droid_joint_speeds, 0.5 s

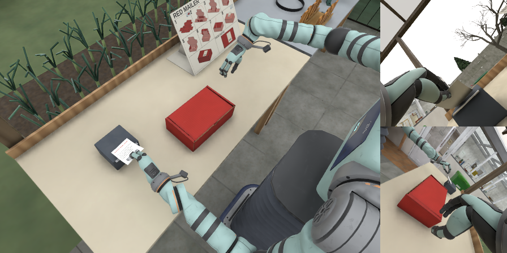R joints 49 48 -41 77 122 -76 -38, 529 -184 153, 2 14 -99, 19 97 14, 32, tips 13 17 104, 17 61 105, 4 61 105. L joints 2 14 2 94 17 3 -4, 537 317 123, 85 1 -53, -53 0 -85, 0, tips 13 -36 104, 17 -45 105, 4 -44 105. Torso joints 305. Base. Camera 197 457 829, 34 -42 -84, -75 -66 3

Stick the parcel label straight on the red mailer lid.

[0.00, 0.00, 0.00, 0.00, 0.00, 0.00, 0.00, 0.61, 0.000, 0.000, 0.000, 0.000, 0.000, 0.000, 0.000, 0.000, 0.000, 0.00, -0.33, 0.12, 0.65, 0.02, -0.91, 0.15, 1.00, 0.000, 0.000, 0.000, 0.000, 0.000, 0.000, 0.000, 0.000, 0.000, 0.000, 0.000, 0.000, 0.000]
